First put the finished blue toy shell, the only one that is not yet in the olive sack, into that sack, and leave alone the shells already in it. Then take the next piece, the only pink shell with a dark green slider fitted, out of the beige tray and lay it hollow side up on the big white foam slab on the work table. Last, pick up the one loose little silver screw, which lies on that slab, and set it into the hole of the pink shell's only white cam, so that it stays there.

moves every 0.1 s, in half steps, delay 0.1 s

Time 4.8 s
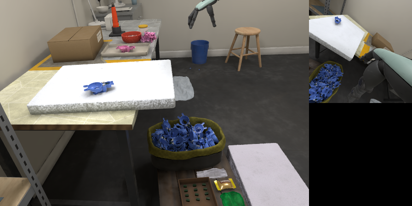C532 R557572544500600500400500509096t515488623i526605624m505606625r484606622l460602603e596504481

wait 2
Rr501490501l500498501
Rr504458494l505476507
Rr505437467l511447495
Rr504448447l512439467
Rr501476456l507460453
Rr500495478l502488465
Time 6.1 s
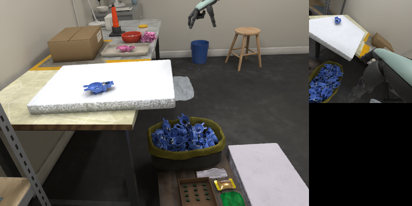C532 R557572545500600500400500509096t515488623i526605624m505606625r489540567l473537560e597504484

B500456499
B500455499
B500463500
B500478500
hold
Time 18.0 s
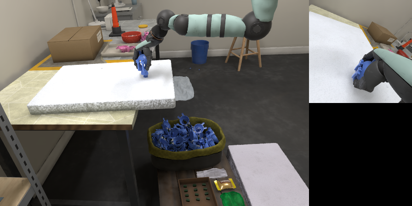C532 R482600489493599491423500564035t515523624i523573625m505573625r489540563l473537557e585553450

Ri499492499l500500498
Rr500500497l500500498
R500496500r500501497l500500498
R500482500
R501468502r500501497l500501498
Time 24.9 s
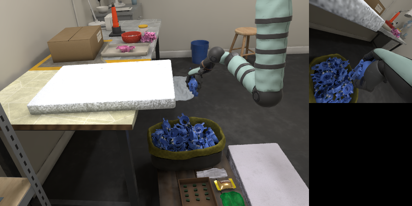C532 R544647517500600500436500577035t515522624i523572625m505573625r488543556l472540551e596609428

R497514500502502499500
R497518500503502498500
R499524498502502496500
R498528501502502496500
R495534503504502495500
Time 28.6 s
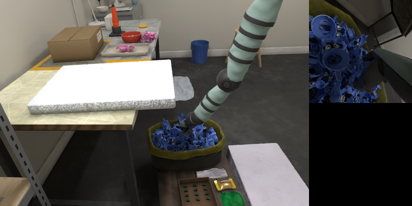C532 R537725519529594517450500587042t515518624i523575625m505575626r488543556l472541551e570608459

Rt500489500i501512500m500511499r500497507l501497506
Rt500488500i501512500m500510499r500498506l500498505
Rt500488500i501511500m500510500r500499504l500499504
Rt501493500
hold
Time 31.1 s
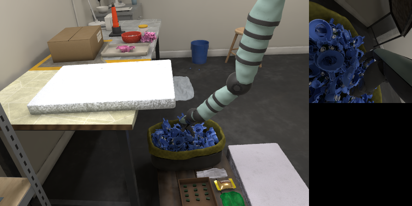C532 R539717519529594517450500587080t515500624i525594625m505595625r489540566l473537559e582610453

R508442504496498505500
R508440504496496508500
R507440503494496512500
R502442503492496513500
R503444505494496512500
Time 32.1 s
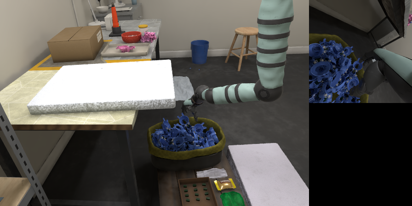C532 R540692521514598510446500584080t515500624i525594625m505595625r489540566l473537559e602610439

hold
R496478512497502507500
R493452527495506513500
R489430540493508517500
R489418547495508521500
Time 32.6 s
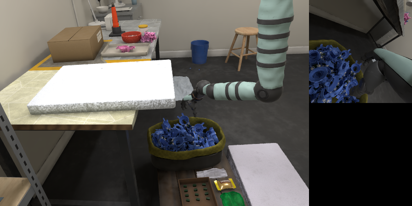C532 R539683525506600506449498586080t515500624i525594625m505595625r489540566l473537559e600610438

R497412551497508520500
R503410552498508514500
R508408556500508510500
R509410557503508508500
R511414556503508505500
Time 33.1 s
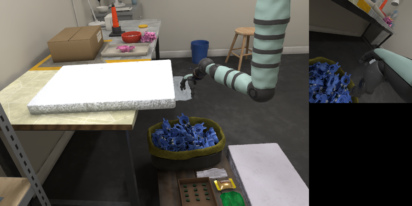C532 R539658540493600505456492590080t515500624i525594625m505595625r489540566l473537559e595611441

R509414557505506504500
R500414562507506503500
R488418563504508502500
R470422561502508503500
R456426559502506506500
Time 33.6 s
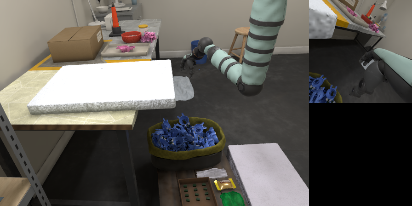C532 R537634557491599510463487592080t515500624i525594625m505595625r489540566l473537559e588611456

R441436552500504507500
R429442548500502507500
R419450541499502508500
R413456533497502510500
R408460526495500511500
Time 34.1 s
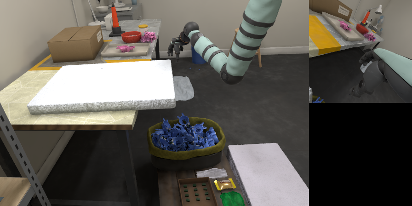C532 R516619570483598509467486593080t515500624i525594625m505595625r489540566l473537559e574606475

R405462521494500509500
R404466517494502509500
R399468510494502509500
R401470506493502507500
R400470505492502506500
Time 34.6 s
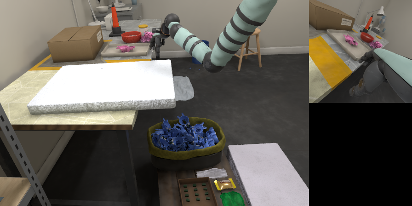C532 R488609574475597503469489594080t515500624i525594625m505595625r489540566l473537559e557596487

R400470500493502505500
R400470498493502505500
R401470495493504505500
R399470493492506503500
R403470491492506503500
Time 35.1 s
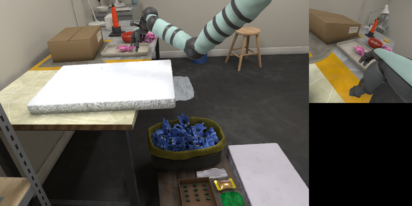C532 R460601572471596496473495596080t515500624i525594625m505595625r489540566l473537559e537580493

R410470491492506503500
R428476492494506502500
R447482494496504501500
R473492497
R493498500
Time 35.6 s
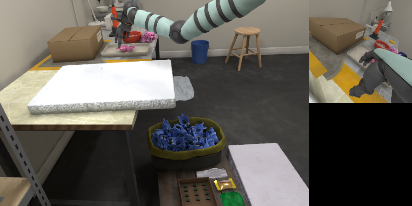C532 R442595570470595493477500597080t515500624i525594625m505595625r489540566l473537559e524565495

hold
hold
B500499500
B500492500
B500480500
B500466500
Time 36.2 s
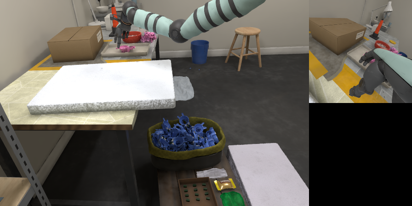C532 R442596572470595493477500597080t515500624i525594625m505595625r489540566l473537559e525565499

B500454499
B500446499
B500442499
B500442500
B501445500
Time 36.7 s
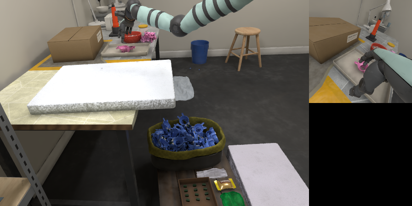C532 R445595601470595493477500597080t515500624i525594625m505595625r489540566l473537559e528565528

B501452499
B500462499
B500475500
B500489500
hold
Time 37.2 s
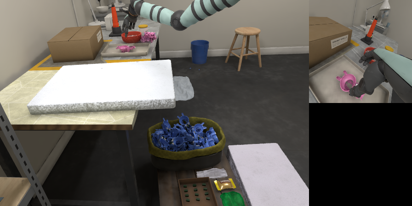C532 R447595623470595493477500597080t515500624i525594625m505595625r489540566l473537559e529565547

hold
hold
hold
hold
hold
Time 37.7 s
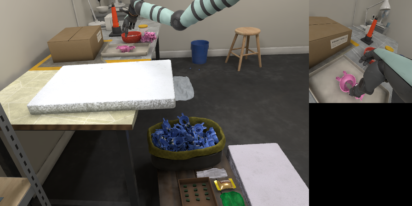C532 R447595622470595493477500597080t515500624i525594625m505595625r489540566l473537559e529565546

R492518496
R484538492
R481552487
R479558488500502500500
R484560492
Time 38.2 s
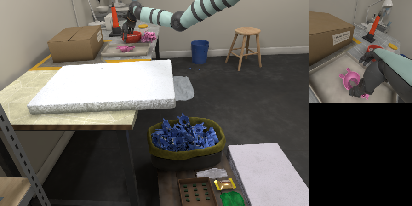C532 R443606620470595493478500597080t515500624i525594625m505595625r489540566l473537559e529566545

R489556495
R496548498
R499536498
R500520500
hold
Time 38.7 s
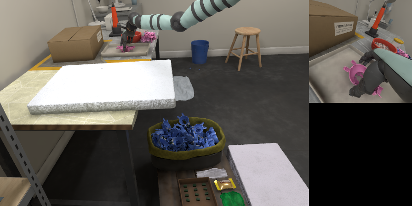C532 R442618619470595493478500598080t515500624i525594625m505595625r489540566l473537559e529566545

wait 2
Rt500502500i500497500m500498500
Rt500505500i499493500m500495500
Rt500509500i499490500m500491500
Rt500511500i499489500m500489500
Rt500511500i499494500m500489500
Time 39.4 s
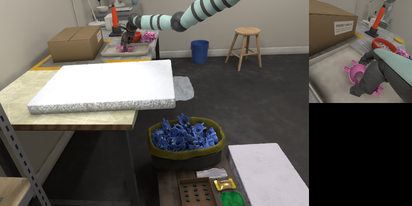C532 R442617619470595493478500598066t515506624i524586625m505588625r489540566l473537559e529566545

Rt500509500i499495500m500495500
Rt500498500i500499500m500499500
Rt500503500i500497500m500498500
Rt500508499i500496500m500496499r500501498l500500498
Rt501513499i500495500m500495499r500500497
Ri500495500l500500497
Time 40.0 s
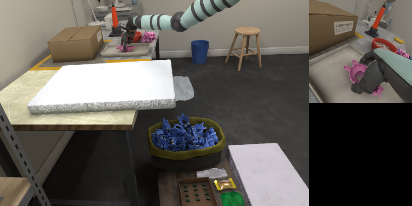C532 R442617619470595493478500598056t515511624i524581625m505582625r489540565l473537558e529566545

Rt501512499i499493500m500493499r500500497
Rr500500497l500500498
Rl500500498
Rr500500497l500500498
R500496500
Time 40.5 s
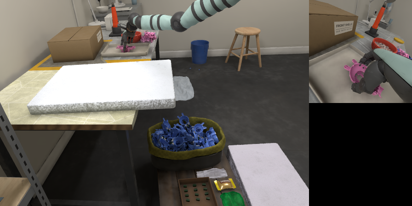C532 R442617619470595493478500598054t515511624i524581626m505581625r489540560l473537555e529566545

R500476500m500494499r500501497l500501498
R499454498
R494440485500498500500
R490436465r500501499l500501498
R484454440500496500500
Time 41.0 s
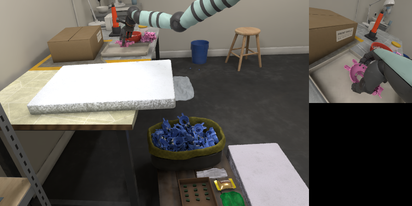C532 R441605616470595493477500597054t515511624i524580626m505581625r488541557l473539552e528566542

R475476420500492500500
R475488410499492498500r500501499l500501499
R473488411499492498500
R473488411502492499500
R475490413502492499500
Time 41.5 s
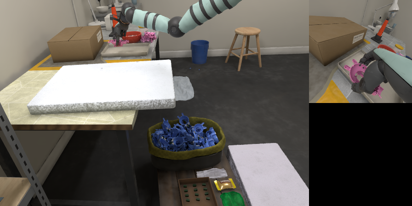C532 R434600592470595491470500595054t515511624i524580626m505581625r488543556l472540551e523570529

R476490414499494498500
R477488423499494498500
R480490438500494500500
R488496455500496500500
R494498477
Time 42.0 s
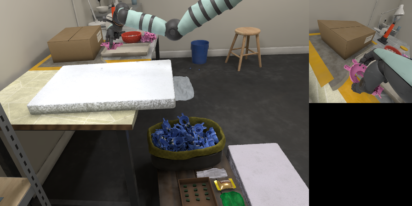C532 R429598572471595489465500594054t515511624i524580626m505581625r488543556l472540551e520569519

hold
hold
hold
B500501500
R500500500 B500506500
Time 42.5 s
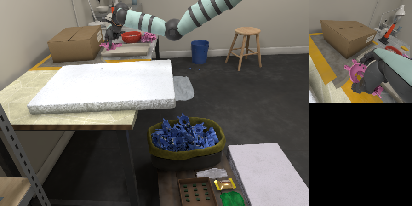C532 R428597572471595489465500594054t515511624i524580626m505581625r488543556l472540551e519569519

B500516500
B500527500
B500537500
B500546500
B499554500
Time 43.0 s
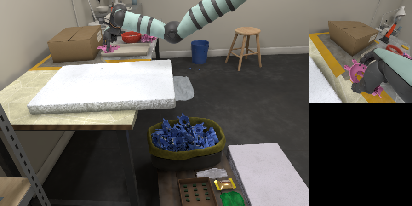C532 R427597556471595489465500594054t515511624i524580626m505581625r488543556l472540551e518569502

B499559500
B500563499
B500564499
B499564500
B499562500
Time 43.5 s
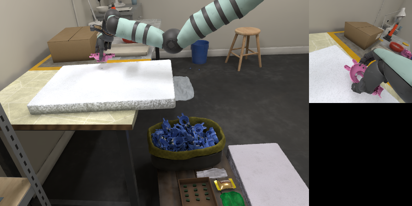C532 R424597520471595489465500594054t515511624i524580626m505581625r488543556l472540551e515569467

B500558500
B500552500
B500544500
B499535500
B499526500
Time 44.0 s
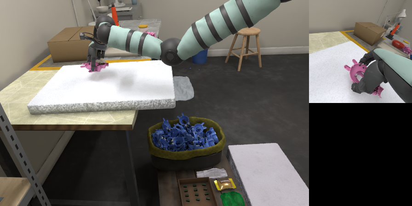C532 R421597493471595489465500594054t515511624i524580626m505581625r488543556l472540551e513569440

B500515500
hold
hold
hold
hold
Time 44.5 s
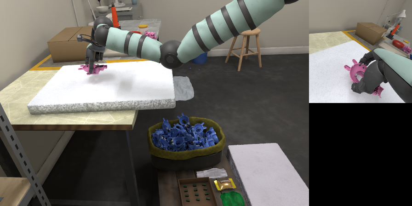C532 R421597490471595489465500594054t515511624i524580626m505581625r488543556l472540551e512569437

hold
hold
R499516498
R499532496
R500538497
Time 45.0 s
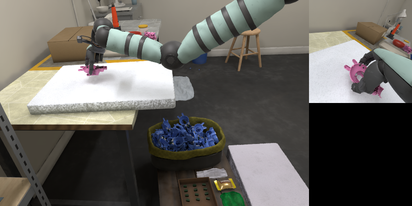C532 R421601489471595489465500594054t515511624i524580626m505581625r488543556l472540551e513571436

R499534498
R500526500
R502520499
hold
hold
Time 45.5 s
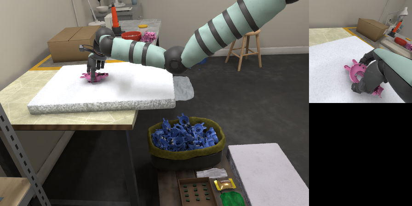C532 R421607489471595489465500594054t515511624i524581626m505581625r488543556l472540551e516574436

hold
R500502500t500509500i500495500m500496500
Rt500503500i500498500m500499500
Rt500499500i500501500m500501500
hold
Rt500499500i500501500m500501500
R500500500i500501500m500501500
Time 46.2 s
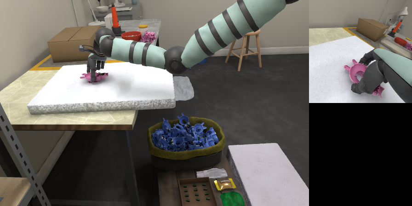C532 R421607489471595489465500594058t515509624i524582626m505583625r488543556l472540551e516574436

Rt500497500i500503500m500503500
Rt500494500i501507500m500507500r500499503l500499502
Rt500491500i501510500m500509500r500498506l501498505
Rt500492500i501509500m500509500r500497507l501497506
Rr500499506l500499505
Rr500500504l500500504
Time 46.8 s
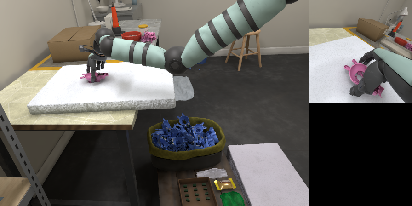C532 R421607489471595489465500594079t515500624i525593626m505593625r489540563l473537556e516574436

hold
Rr500500502l500500502
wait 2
R500498500
R500484500
R500466500
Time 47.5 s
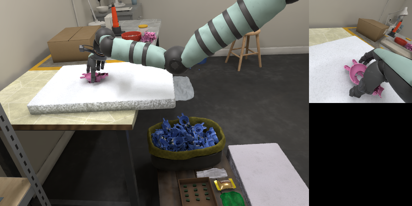C532 R421606489471595489465500594080t515499624i525594626m505594625r489540566l473538559e515573436

R497450500500498500500
R497442500
R500446500
R500456500
R500474500
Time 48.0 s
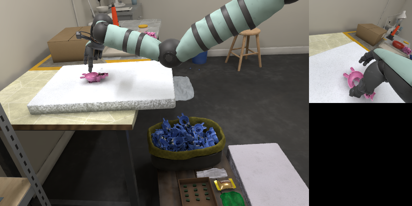C532 R421592489471595489464500593080t515499624i525594626m505594625r489540566l473538559e510566436

hold
hold
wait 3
R501500502
hold
hold
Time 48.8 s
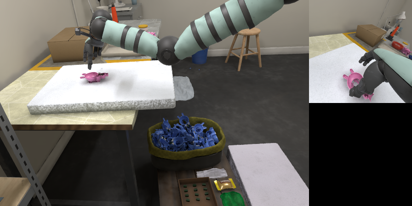C532 R421591489471595489464500593080t515499624i525594626m505594625r489540566l473538559e510565436

hold
Ri500501500m500499500
Rt500498500i500504500m500486497
Rt500493500i501507500m500461481
Rt500490499i501509499m500455463
Rt500491499m500468457
Rm500486471
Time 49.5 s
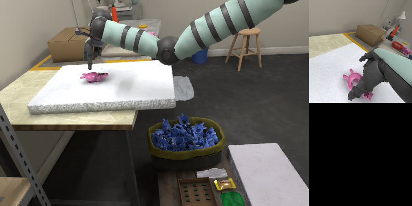C532 R421591489471595489464500593071t515489624i526604625m505548591r489540566l473538559e510565436

Ri500501500m500496488
Ri500501500m500498493
hold
R502502506500504500500t500503501i499494501
R506504518500508500500t500507502i499490501
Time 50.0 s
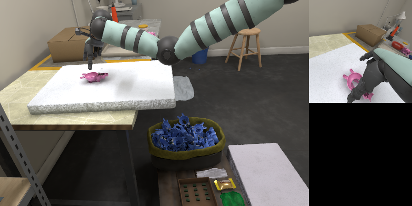C532 R421591489471595489465500594070t515488623i526603625m505543574r489540566l473538559e510565436

R507506527500510500500t500510501i499488500
R508508529498510501500t500511501i499490499
R509508526500512503500t500510499i499490494
R509508526501512502500t500510494i499490490
R509506526500510500500t500511489i499490486
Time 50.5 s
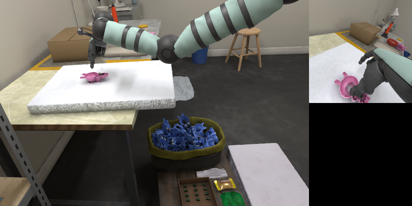C532 R423593497469595492475500597044t515504624i524584620m505543574r489540566l473538559e510565439

R507506527500510500500t500511485i499491489
R507508527501512502500t500510489i499491494
R507508524501512502500t500510494i499490499
R509506526498510501500t500510498i499489500
R509506526498510501500t500510499i499489500
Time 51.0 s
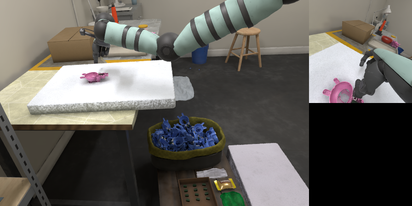C532 R425595504467594495486500599020t515521609i523568610m505543574r489540566l473538559e510563442

R510506527501512502500t500510500i499495500
R507506527501512502500i499496500
R507508527500510500500t500505500
R508510529500510500500t501495499i500496498r500500499
R510512527500508500500t500495500i500499500r500499500
